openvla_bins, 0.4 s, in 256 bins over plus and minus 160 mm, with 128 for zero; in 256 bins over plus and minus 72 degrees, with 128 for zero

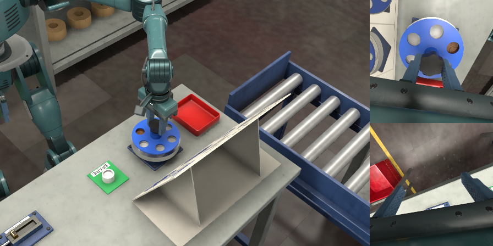R -521 6 1281, -7 68 73, 83 -37 43, 110. L -81 8 1414, -7 68 73, -71 -55 44, 38. Base. Camera 1151, 7 -68 -73

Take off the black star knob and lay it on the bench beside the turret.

128 128 128 128 128 128 255 128 128 128 134 73 68 60 128 128 128
